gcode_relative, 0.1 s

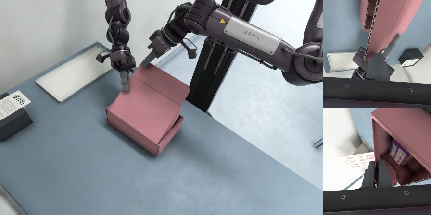R 432 -172 135, 62 67 -41, -58 3 -82, 5. L 354 -153 215, 35 -41 -84, 94 11 33, 0. Base. Camera 852 140 732, -57 -23 -79, -52 84 13

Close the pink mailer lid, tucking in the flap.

T1 G91 G1 X0.0 Y0.0 Z0.0 A0.0 B0.0 C0.0 S0.0
T2 G91 G1 X-4.5 Y0.0 Z-4.6
